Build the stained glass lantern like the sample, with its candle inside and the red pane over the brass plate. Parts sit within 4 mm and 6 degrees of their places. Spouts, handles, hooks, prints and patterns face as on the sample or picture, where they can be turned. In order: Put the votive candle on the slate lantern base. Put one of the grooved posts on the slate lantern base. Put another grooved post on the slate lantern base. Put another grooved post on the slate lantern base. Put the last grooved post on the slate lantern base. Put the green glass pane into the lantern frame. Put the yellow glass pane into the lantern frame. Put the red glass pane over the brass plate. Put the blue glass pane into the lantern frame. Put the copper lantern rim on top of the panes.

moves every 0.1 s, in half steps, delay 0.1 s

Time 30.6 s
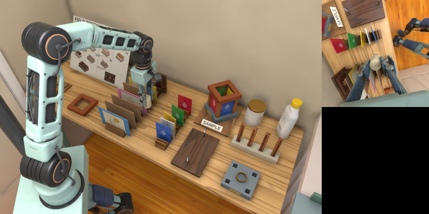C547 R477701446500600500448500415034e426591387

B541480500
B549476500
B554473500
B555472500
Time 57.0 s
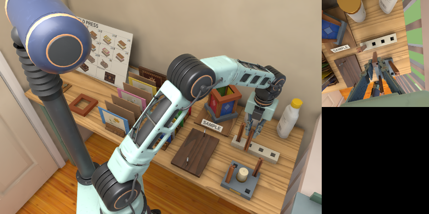C547 R581712406501600500585499448016e513605369

R441502430499502503500
R461512453
R481522477
R495522493
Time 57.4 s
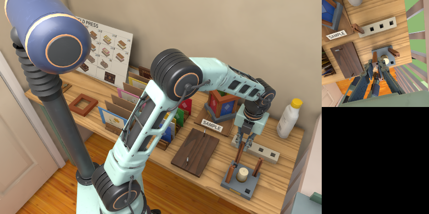C547 R570713392500600500585500447016e504595360

R500516500
hold
hold
hold
hold
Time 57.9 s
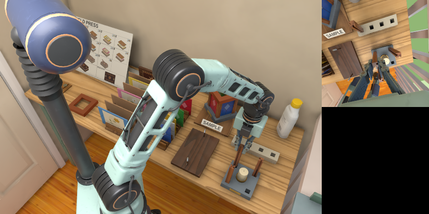C547 R570715392500600500585500447016e505596360

R499504498
R499510496
R499514496
R500516500
R500518500
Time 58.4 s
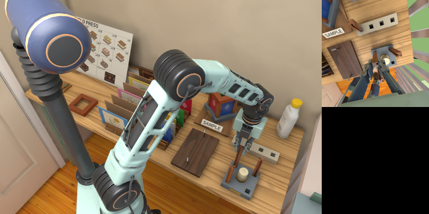C547 R570717391500600500585500447016e505596360

R500526500
R500534500
R500540500
R497542497500500500500
